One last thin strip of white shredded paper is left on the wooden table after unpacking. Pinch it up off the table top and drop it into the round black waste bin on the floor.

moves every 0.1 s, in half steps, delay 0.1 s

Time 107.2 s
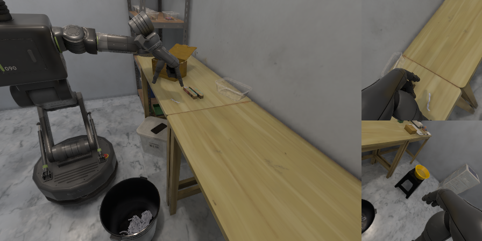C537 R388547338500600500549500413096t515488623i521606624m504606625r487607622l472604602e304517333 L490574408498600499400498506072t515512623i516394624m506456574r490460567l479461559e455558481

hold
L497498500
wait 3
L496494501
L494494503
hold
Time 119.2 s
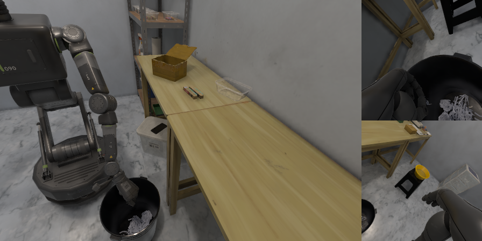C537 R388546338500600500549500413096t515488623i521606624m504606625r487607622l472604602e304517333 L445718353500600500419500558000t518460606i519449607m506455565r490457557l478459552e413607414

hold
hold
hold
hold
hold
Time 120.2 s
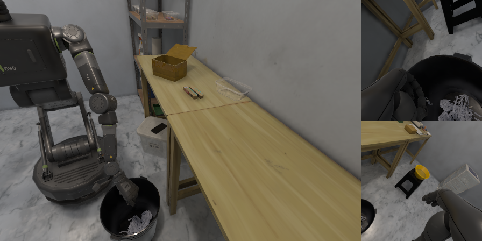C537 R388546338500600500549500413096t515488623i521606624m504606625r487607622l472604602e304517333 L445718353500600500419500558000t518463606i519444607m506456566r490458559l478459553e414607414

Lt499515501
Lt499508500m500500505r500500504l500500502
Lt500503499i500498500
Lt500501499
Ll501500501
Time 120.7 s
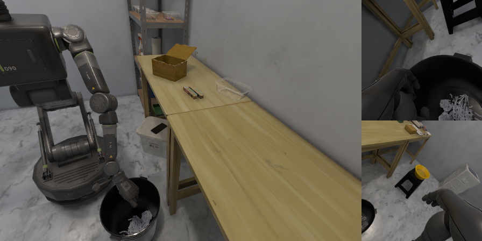C537 R388546338500600500549500413096t515488623i521606624m504606625r487607622l472604602e304517333 L445718353500600500419500558025t516481606i516424607m506457574r490460566l478461559e414607414

L499496501
L499494501
L499492501
L497490503e517496509
L496488504e521494510
L498482507
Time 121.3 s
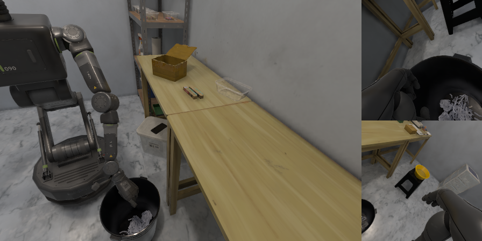C537 R388547338500600500549500413096t515488623i521606624m504606625r487607622l472604602e304517333 L444716353500600500419500558026t516481606i516424607m506457574r490460566l479461559e417606415

L497470506
L496458510
L493444513
L490434515
L488430517e559444518
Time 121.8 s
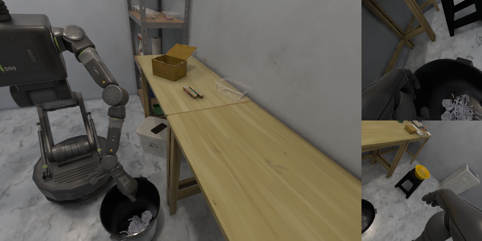C537 R388546338500600500549500413096t515488623i521606624m504606625r487607622l472604602e304517333 L444707355501600500419501558026t516481606i516424607m506457574r490460566l479461559e428599418

L488434517
L491444514
L494464508
L496482504
hold
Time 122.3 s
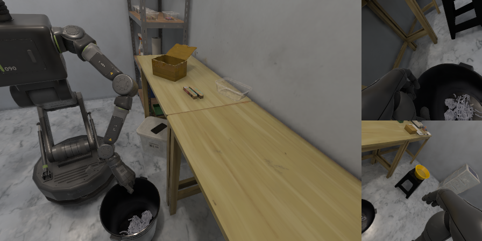C537 R388546338500600500549500413096t515488623i521606624m504606625r487607622l472604602e304517333 L442694358501600500419501558026t516481606i516424607m506457574r490460566l479461559e439588423

hold
hold
hold
hold
hold
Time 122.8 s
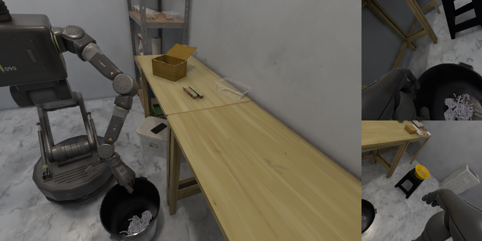C537 R388546338500600500549500413096t515488623i521606624m504606625r487607622l472604602e304517333 L442694358500600500419500558026t516481606i516424607m506457574r490460566l479461559e440588423

L497498500
hold
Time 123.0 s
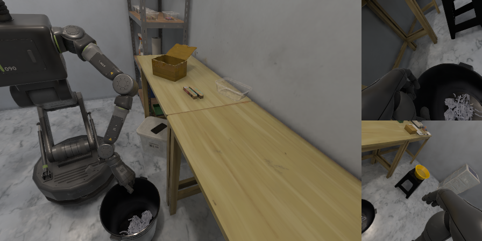C537 R389546338500600500549500413096t515488623i521606624m504606625r487607622l472604602e304517333 L442694358500600500419500558026t516481606i516424607m506457574r490460566l479461559e440588423

hold
L500498500
hold
hold
hold
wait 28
done
